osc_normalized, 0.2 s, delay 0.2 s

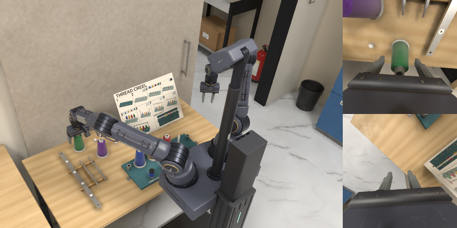R 395 -333 180, -1 0 -100, 64 77 0, 43. L 636 412 78, 24 0 -97, 0 100 0, 85. Base. Camera -703 925 1436, 57 -51 -64, -62 -78 7

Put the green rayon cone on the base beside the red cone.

[0.000, 0.000, 0.000, 0.000, 0.000, 0.000, 0.23, 0.000, 0.002, 0.000, 0.000, 0.000, 0.000, 0.19, 0.000, 0.000, 0.000]
